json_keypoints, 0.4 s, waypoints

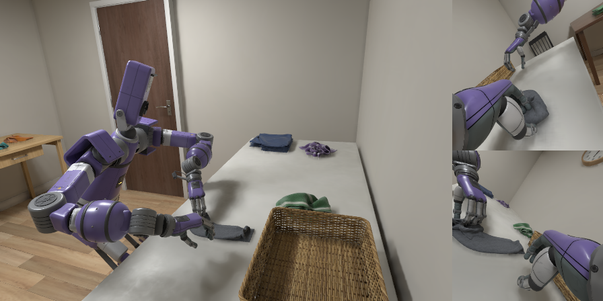R 557 -343 852, 29 29 -91, 64 65 41, 36, tips 15 21 125, 21 72 125, 4 73 125, -13 73 121. L 459 -119 803, 10 -20 -97, -45 86 -23, 30, tips 15 -25 124, 21 -69 125, 4 -69 125, -13 -70 122. Base. Camera 838 -1069 1393, -23 93 -30, 97 23 -5
{"right": {"points": [522.2, -378.1, 961.8, 538.7, -361.2, 840.8, 575.1, -324.7, 864.1], "thumb": [15.1, 21.0, 124.5], "index": [21.1, 72.4, 125.3], "middle": [4.0, 72.6, 125.1], "ring": [-12.5, 72.8, 121.5]}, "left": {"points": [446.4, -94.9, 920.3, 447.7, -97.5, 797.8, 470.2, -140.2, 809.0], "thumb": [14.8, -24.5, 124.2], "index": [20.6, -69.1, 125.3], "middle": [4.4, -69.0, 124.8], "ring": [-12.7, -69.7, 121.8]}, "base": [0.0, 0.0, 0.000]}

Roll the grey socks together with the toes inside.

{"right": {"points": [522.2, -378.0, 961.9, 538.8, -361.5, 840.8, 575.5, -324.9, 864.2], "thumb": [15.0, 21.1, 124.5], "ring": [-12.7, 72.5, 121.9]}, "left": {"points": [446.5, -94.7, 917.9, 449.9, -101.1, 796.5, 468.3, -135.9, 805.5], "thumb": [14.8, -29.0, 124.2], "index": [20.6, -64.1, 125.3], "middle": [4.0, -64.4, 125.2], "ring": [-12.7, -63.7, 121.8]}, "base": [0.0, 0.2, 0.000]}
